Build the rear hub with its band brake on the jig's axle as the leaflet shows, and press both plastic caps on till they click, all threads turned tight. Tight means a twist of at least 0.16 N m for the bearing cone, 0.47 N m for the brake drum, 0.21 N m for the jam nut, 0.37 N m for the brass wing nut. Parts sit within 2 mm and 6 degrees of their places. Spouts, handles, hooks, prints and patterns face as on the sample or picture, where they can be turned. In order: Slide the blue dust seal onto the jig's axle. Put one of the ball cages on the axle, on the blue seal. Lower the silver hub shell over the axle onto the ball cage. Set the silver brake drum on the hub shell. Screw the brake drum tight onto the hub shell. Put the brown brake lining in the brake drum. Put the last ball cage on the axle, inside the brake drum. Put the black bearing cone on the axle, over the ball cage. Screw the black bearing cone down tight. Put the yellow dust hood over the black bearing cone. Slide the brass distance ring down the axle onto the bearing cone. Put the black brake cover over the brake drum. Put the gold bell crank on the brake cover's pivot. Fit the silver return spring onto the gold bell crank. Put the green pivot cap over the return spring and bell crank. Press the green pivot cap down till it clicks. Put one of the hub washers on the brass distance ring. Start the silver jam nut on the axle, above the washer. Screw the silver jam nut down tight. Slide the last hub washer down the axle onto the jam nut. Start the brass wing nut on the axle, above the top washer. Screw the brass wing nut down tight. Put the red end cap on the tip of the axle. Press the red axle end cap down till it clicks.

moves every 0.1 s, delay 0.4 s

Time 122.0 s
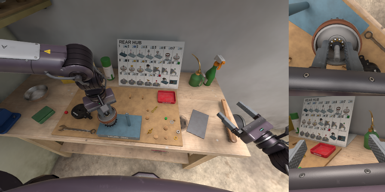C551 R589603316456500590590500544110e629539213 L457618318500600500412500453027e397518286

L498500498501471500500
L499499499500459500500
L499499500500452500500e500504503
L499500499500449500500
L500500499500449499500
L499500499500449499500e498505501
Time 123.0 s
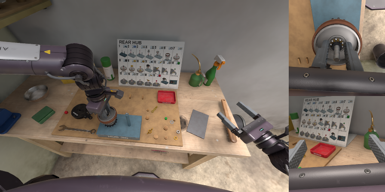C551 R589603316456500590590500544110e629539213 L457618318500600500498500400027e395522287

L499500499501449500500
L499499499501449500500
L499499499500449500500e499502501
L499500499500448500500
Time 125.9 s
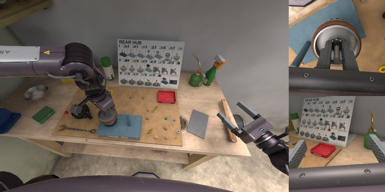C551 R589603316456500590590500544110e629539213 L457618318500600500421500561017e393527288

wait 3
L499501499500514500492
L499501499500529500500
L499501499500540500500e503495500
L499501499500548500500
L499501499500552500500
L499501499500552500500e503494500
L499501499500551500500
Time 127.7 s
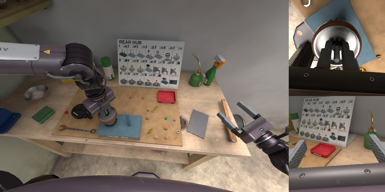C551 R589603316456500590590500544110e629539213 L457618318500600500580500560017e395522287

L499501498500552500500e500502502
L498501498500551500500
L498501498500551500500
L498501498500552500500
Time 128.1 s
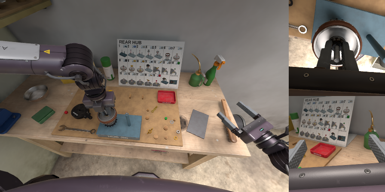C551 R589603316456500590590500544110e629539213 L457618318500600500599500487017e396520286

L498501498500552500500e500503502
L498501498500551500500
L498501499500551500500
L498501499500552500500
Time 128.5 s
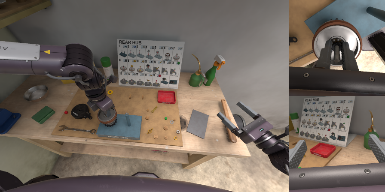C551 R589603316456500590590500544110e628539213 L457618318500600500561500421017e396520286

L498501499500552500500e500502501
L498501499500551500500
L498501499501549500500
L498501499501541500500
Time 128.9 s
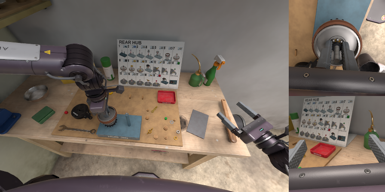C551 R589603316456500590590500544110e628539214 L457618318500600500488500401017e396520287

L498501499500530500510
L498501499500516500500
L498500499501505500500
hold
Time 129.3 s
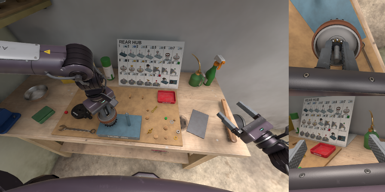C551 R589602316456500590590500544110e628539213 L457618318500600500424500435017e396520286

L498500499500500500500
L499500499
hold
hold
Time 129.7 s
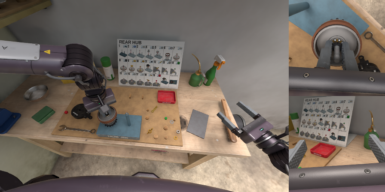C551 R589603316456500590590500544110e628539213 L457618318500600500412500453026e396520286

hold
L499500499500486500500
L499500499500471500500
L499499499500460500500
L499499499501452500500e498504501
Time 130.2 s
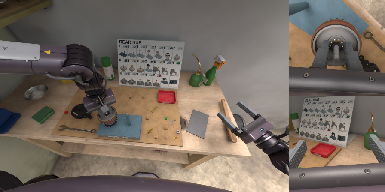C551 R589602316456500590590500544110e629539213 L457618318500600500412500453027e396519286

L499500499501449500500
L499500499500449500500
L499499499500449499500e498505501
L499500499500449499500
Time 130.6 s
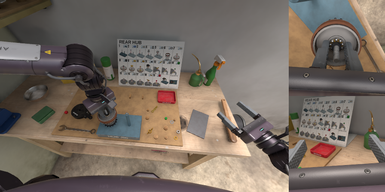C551 R589602316456500590590500544110e629539213 L457618318500600500443500418027e395522287

L499500499500449500500
L499500499500448500500e500504502
L499499500501448500500
L499499499500449500500
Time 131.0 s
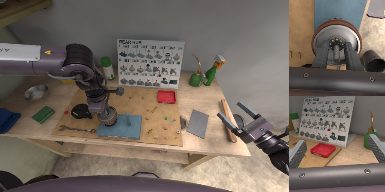C551 R589603316456500590590500544110e629539213 L457618318500600500517500401027e394524287

L499500498500449500500
L499500499500449500500e500503502
L499500499500449500500
L499499499500448500500
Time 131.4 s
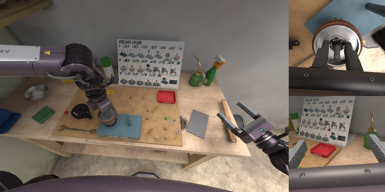C551 R589603316456500590590500544110e629539213 L457618318500600500582500442027e393527288

L499500499500449500500e502495500
L499500499501449500500
L499499499501449500500e501498500
L499499499500449500500
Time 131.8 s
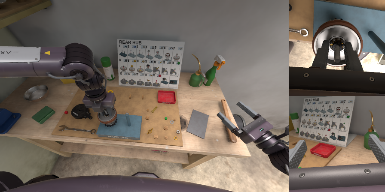C551 R589603316456500590590500544110e629539213 L457619318500600500599500516027e393529288

L499499499500448500500
L499500499500448499500e501499500
L499500499500449499500e503493499
L499499499500449500500
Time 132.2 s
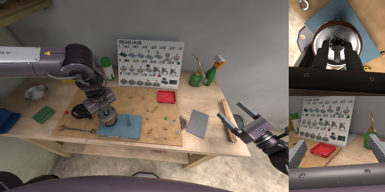C551 R589603316456500590590500544110e629539213 L457618318500600501559500581027e393528288

L499500498500449500500
L499500499500450500500e501503502
L499500499500459500500
L499499499500471500473
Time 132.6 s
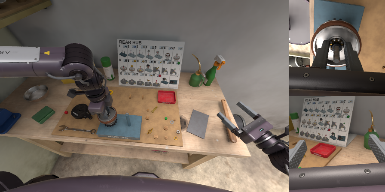C551 R589603316456500590590500544110e629539213 L457618318500600500485500599027e393527288

L499500499500484499500
L499500499500494499500
hold
hold
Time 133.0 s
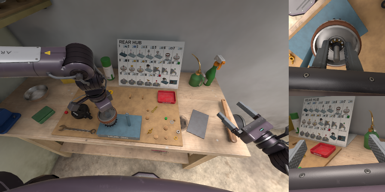C551 R589603316456500590590500544110e629539213 L457618318500600500427500568027e393529288

hold
hold
hold
L499499499500514500500
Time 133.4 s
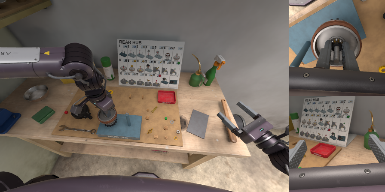C551 R589603316456500590590500544110e629539213 L457618318500600500421500561017e392529288

L499499499500529500500e503495501
L499499499501541500500
L499499499501549500500
L499499499500552500500e503494500
L499499499501553500500
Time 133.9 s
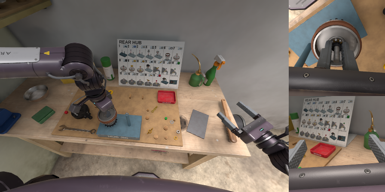C551 R589603316456500590590500544110e629539213 L457619318500600500435500576017e393528288

L499499499501553500500
L499499499501553500500e504494500
L499499499501553500500
L499499498501553500500
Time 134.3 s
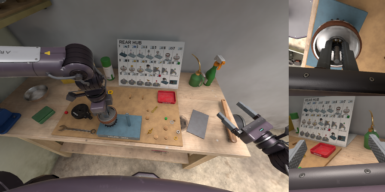C551 R589603316456500590590500544110e629539213 L457619318500600500507500600017e393526287

L499499498501553500500e503494499
L499499498500553500500
L499499498500553500500
L499499498500553500500e503493499
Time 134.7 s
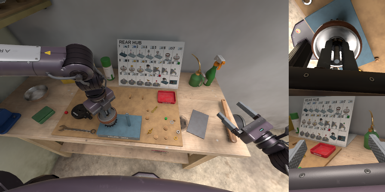C551 R589603316456500590590500544110e629539213 L457619318500600500576500564017e394524287

L499499498500554500500
L499499498500553500500
L499499498500553500500e500501501
L498499498500554500500
